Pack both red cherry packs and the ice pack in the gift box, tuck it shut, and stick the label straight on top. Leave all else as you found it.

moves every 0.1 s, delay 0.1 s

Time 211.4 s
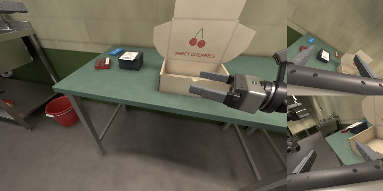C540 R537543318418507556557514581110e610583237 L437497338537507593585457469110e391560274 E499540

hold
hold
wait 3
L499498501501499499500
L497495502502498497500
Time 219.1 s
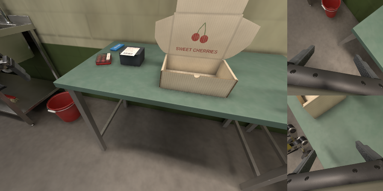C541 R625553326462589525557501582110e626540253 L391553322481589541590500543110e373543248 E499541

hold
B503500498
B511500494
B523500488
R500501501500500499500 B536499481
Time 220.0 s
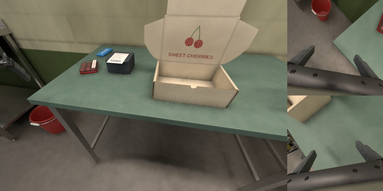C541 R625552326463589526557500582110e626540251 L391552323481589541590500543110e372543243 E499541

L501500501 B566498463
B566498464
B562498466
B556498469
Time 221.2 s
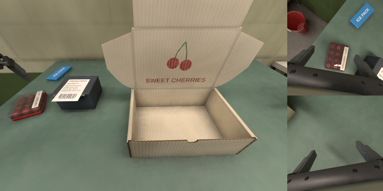C541 R625552326463589526557500582110e626540253 L391553322481589541590500543110e373543248 E499541

hold
hold
L510513497e497494491
L519526494e496493486
L519530494
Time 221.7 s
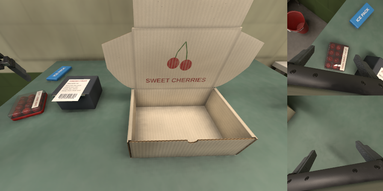C541 R625553326463589526557500582110e626540253 L393554322481589541590500543110e372543246 E499541

L513525497
L507515499
hold
hold
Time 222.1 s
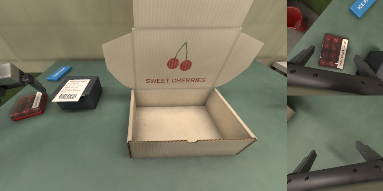C541 R625553326463589526557500582110e626540253 L398564321480589541590500543110e371542243 E499541

L500500500
L499501500
L497509502
L496517505
L496521505
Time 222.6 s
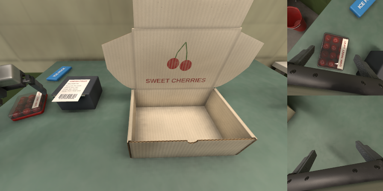C541 R625553326463589526557500582110e626540253 L398566321481589541590500543110e371542242 E499541

L497518504
L498511502
hold
L500500501
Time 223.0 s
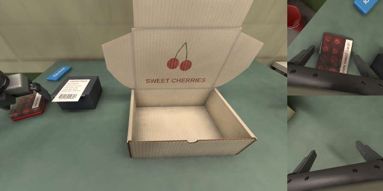C541 R625553326463589526557500582110e626540253 L397574323481589541590500543110e371542241 E499541

L501500500500499500474
hold
L500500500
hold
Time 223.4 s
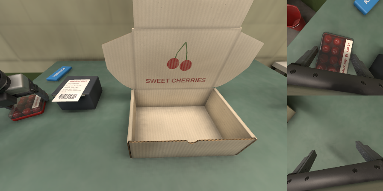C541 R625553326463589526557500582110e626540253 L397574323480589541590500544086e371543241 E499541

hold
hold
L503481499500501500500
L508463498500503500500
L519455493499504500500
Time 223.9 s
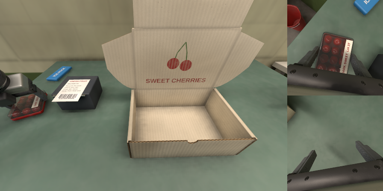C541 R625553326463589526557500582110e626540253 L398571322480589540590500544086e371543242 E499541

L530458486498505499500e506497527
L539463481499506499500e505486524
L543469478499506499500e506485525
L548476478499506499500e509480528
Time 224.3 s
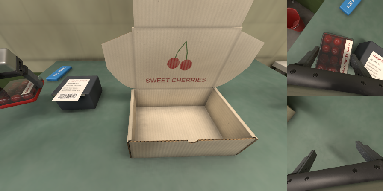C541 R625553326463589526557500582110e626540253 L409553317484590541593500537086e374541252 E499541

L551481479498506499500e509472528
Re500499500 L553485479499506500500e513468528
L553490480499506500500e517470531
L555494482499506499500e523471534
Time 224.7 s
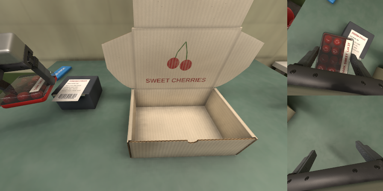C541 R625553326463589526557500582110e626540253 L430544308488590541596500529086e378531264 E499541

L557497485499506499500e529466534
L558499488499506499500e533462531
L559501490500506499500e538457526
L559503493500505499500e542456522
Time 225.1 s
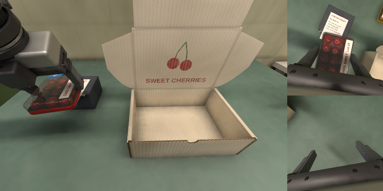C541 R625553326463589526557500582110e626540253 L450542302491591541598500521086e390517278 E499541

L559504496500505500500e546455517
L559505499501506500500e550463516
L559506501501506499500e554477518
L559507504501505499500e555488519
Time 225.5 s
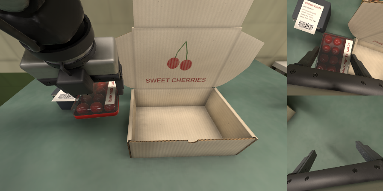C541 R625552326463589526557500582110e626540253 L477544300494590543599501513086e409499286 E499541

L559508506501505499500
L559508507501506499500
L555508508501506499500
L536505506
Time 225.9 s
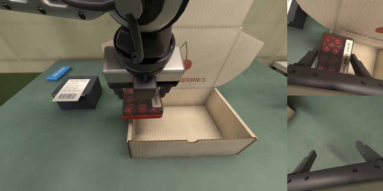C541 R625553326463589526557500582110e626540253 L501547302497590544600501505086e433495293 E499541

L514502502501501499500
hold
hold
L501522501
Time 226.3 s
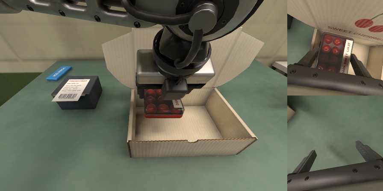C541 R625552326463589526557500582110e626540253 L510548303498589546600501502086e441495294 E499541

L502543501
L501551501
L500545500
L500535499
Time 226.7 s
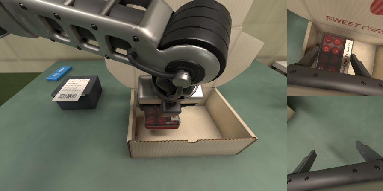C541 R625553326463589526557500582110e626540253 L511562304499589546600500502086e443502297 E499541

L500523499500500500511
L500511500
hold
hold
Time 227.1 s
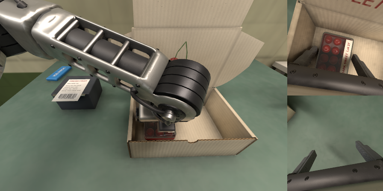C541 R625552326463589526557500582110e626540253 L511573303499589546600500502097e445507299 E499541

L500500500
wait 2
L500483496499500500500
L500465493497500500500
L499453490494501499500
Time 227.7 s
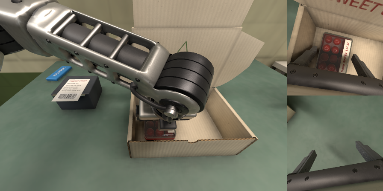C541 R625553326463589526557500582110e626540253 L511568302499589545600500502097e444506299 E499541

L496450489491502499487
L493447489490502500500
L490447490490501500500
L484449492491501500500
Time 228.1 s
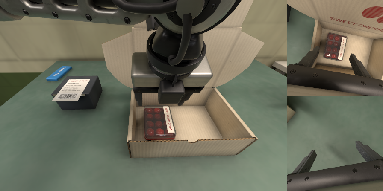C541 R625552326463589526557500582110e626540253 L509549299500594535600499500084e439498296 E499541

L478451494492501500500e478479484
L473458497494502500500e473478481
L481475499e481487487
hold
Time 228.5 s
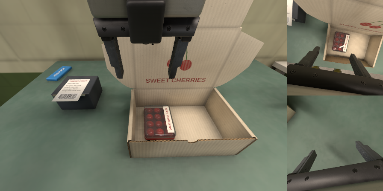C541 R625553326463589526557500582110e626540253 L499527296502597523600499498084e430490289 E499541

L500500501
hold
hold
L478506506
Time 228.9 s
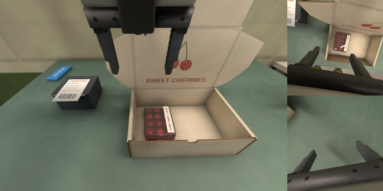C541 R625552326463589526557500582110e626540253 L499527296501597523600499498084e428489288 E499541

L456511512501500499500
L445514517502501499500
L448514519503501499500
L450515522502501500500
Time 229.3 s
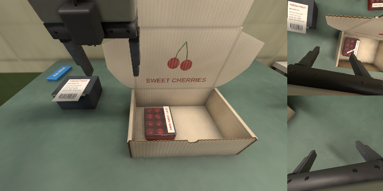C541 R625552326463589526557500582110e626540253 L481531301503597525600498497084e413496286 E499541

L451516524502501500500
L453516527502501500500
L455516530503501500500
L456516533
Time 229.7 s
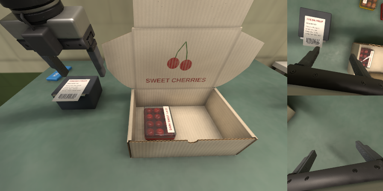C541 R625552326463589526557500582110e626540253 L463537311504596528600497495084e395507279 E499541

L456517534503500500500e478519481
L458517535503501500500e482517483
L459516536503501500500e486515486
L460515538503501501500
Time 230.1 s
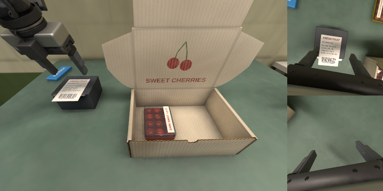C541 R625552326463589526557500582110e626540253 L442545327505595532600497494084e385516272 E499541

L460515538504500501500
L461515539504500500500
L461514540504500500500
L461514540504501501500
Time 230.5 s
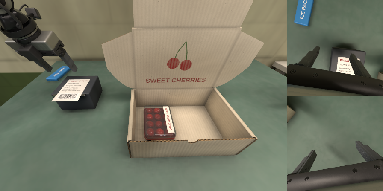C541 R625552326463589526557500582110e626540253 L425552343505593536600498493084e381522269 E499541

L462514540504501501500
L462514540
L462514540504500500500
L463515540504500500500
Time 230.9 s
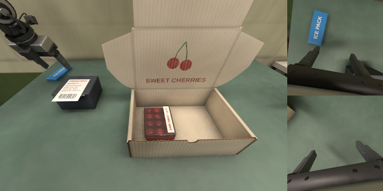C541 R625553326463589526557500582110e626540253 L411557358504592539600499492084e383525271 E499541

L464516539504500501500
L471518534504501501500
L479519526
L490512515502500500500
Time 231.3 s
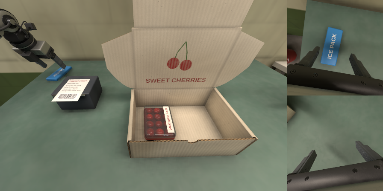C541 R625553326463589526557500582110e626540253 L395565373504590543600500492084e388528278 E499541

hold
hold
hold
hold
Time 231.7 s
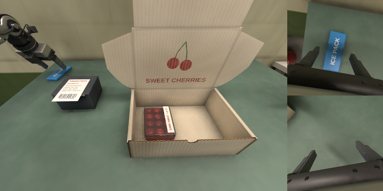C541 R625553326463589526557500582110e626540253 L392568377504589545600500492084e390529281 E499541

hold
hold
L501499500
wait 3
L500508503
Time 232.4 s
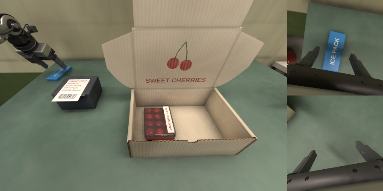C541 R625553326463589526557500582110e626540253 L393567377504589545600500492084e390529281 E499541

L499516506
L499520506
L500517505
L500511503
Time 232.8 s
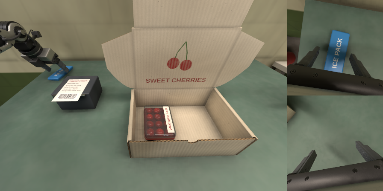C541 R625553326463589526557500582110e626540253 L392574379504589545600500492084e392531282 E499541

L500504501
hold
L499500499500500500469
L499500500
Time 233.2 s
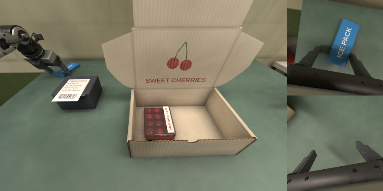C541 R625553326463589526557500582110e626540253 L393576379504589545600500492084e392532283 E499541

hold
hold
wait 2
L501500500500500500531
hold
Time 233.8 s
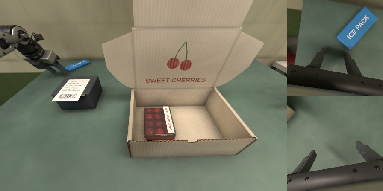C541 R625553326463589526557500582110e626540253 L392576379504589545600500492053e392532283 E499541

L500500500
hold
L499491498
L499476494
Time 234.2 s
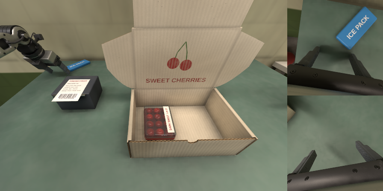C541 R625553326463589526557500582110e626540253 L393576379504589545600500492084e392532283 E499541

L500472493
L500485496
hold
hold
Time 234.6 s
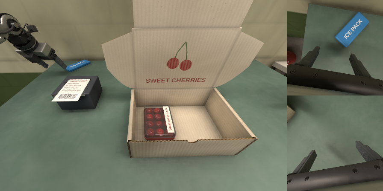C541 R625553326463589526557500582110e626540253 L393567377504589545600500492084e391529281 E499541

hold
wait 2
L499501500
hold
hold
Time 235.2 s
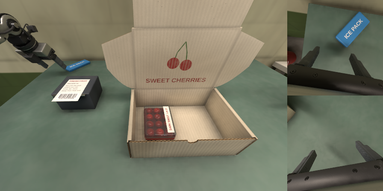C541 R625553326463589526557500582110e626540253 L392567377504589545600500492084e391529281 E499541

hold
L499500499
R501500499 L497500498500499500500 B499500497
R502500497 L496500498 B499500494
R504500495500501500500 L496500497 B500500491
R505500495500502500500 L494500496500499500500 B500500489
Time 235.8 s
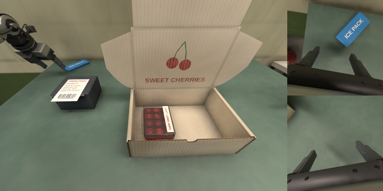C541 R625553326463589526557500582110e626540252 L391568377503589545600500492084e390529281 E499541

R505500495 L492500494500498500500 B500500486
R504499494500501500500 L489499491500498500500e492497490 B500500483
R504500495500501500500 L486500490500498500500 B500500481
R504500496 L483500488500497500500 B500500480
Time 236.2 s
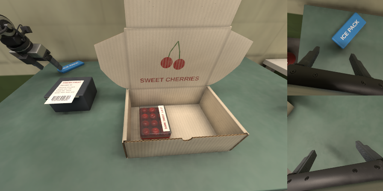C541 R627553324464589526559500581110e627538249 L388568374502589545600500494084e388529278 E499541

R503500496500501500500 L482500486500496500500 B500500479
R503500497 L480500485500496500500 B500500478
R503500497500501500500 L479500483500496500500 B500500477
R502500497 L478500482500496500500 B500500476
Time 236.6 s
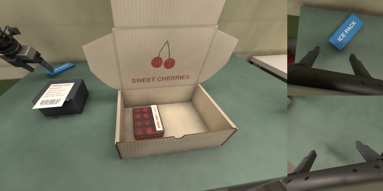C541 R629553322464589527560500580110e628537247 L380568369500589545600500500084e383529272 E499541

L478500481500496500500 B500500476
L478500481500496500500 B500500478
R499500501 L478500480500495500500 B500500479
R498500502 L478500480500495500500 B500500480
